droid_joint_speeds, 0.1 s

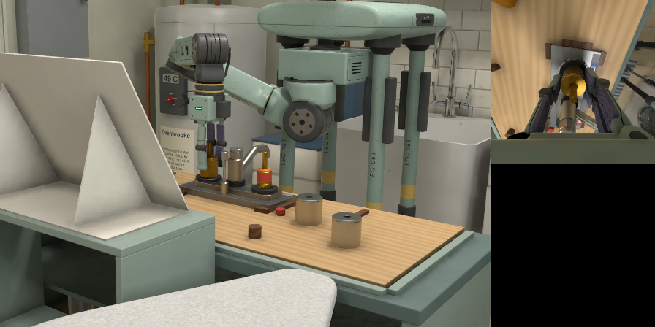R joints 76 111 -68 124 -61 95 136, 577 -46 85, 1 0 -100, -99 -13 -1, 39. Torso joints 573. Camera 1732 893 412, -79 -57 -22, -59 81 2

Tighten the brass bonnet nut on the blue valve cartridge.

[0.00, 0.00, 0.00, 0.00, 0.00, 0.00, 0.01, 0.58, 0.000]
